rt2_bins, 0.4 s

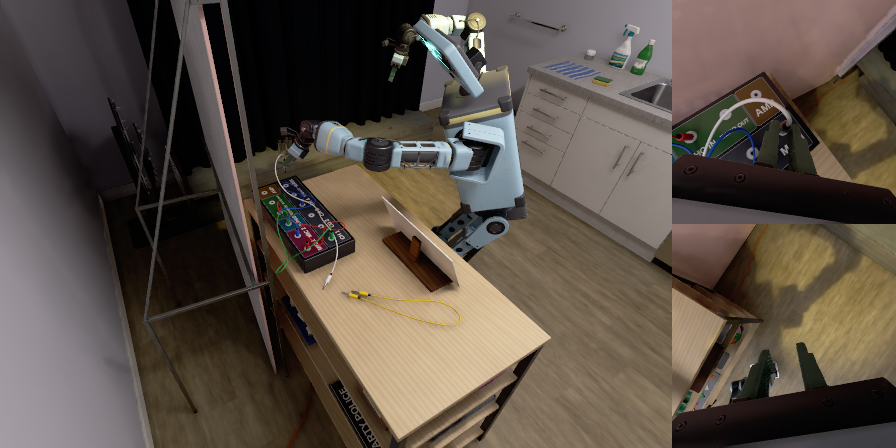R 443 -371 360, 25 0 -97, 1 -100 1, 33. L 762 253 199, 58 0 -82, -2 -100 -1, 13. Base. Camera 180 1536 1086, 21 -72 -66, -96 -27 0

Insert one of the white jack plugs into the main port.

0 128 128 128 128 128 128 180 137 122 86 128 129 125 255 128 128 128
